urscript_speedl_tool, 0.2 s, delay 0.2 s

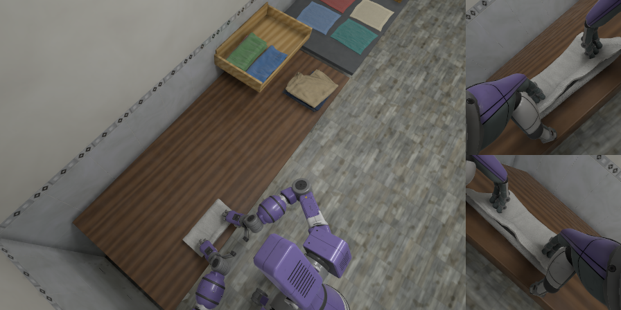R 24 1556 289, -4 100 3, -88 -5 47, 66, tips 15 6 125, 21 87 126, 4 87 126, -13 88 121. L -93 1556 150, -3 100 4, 67 5 -74, 66, tips 15 -6 124, 21 -87 126, 4 -87 125, -12 -88 122. Base. Camera 1583, 2 91 41, 100 -2 0

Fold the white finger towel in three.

speedl(in_tool([0.010, -0.063, -0.001, 0.00, 0.00, 0.00]), a=5) # right
rq_move(80) # right
set_thumb([0.000, 0.000, 0.000]) # right
set_index([0.000, 0.000, 0.000]) # right
set_middle([0.000, 0.000, 0.000]) # right
set_ring([0.000, 0.000, 0.000]) # right
speedl(in_tool([0.012, 0.067, -0.002, 0.00, 0.00, 0.00]), a=5) # left
rq_move(80) # left
set_thumb([0.000, 0.000, 0.000]) # left
set_index([0.000, 0.000, 0.000]) # left
set_middle([0.000, 0.000, 0.000]) # left
set_ring([0.000, 0.000, 0.000]) # left
set_base([0.000, 0.000, 0.00])
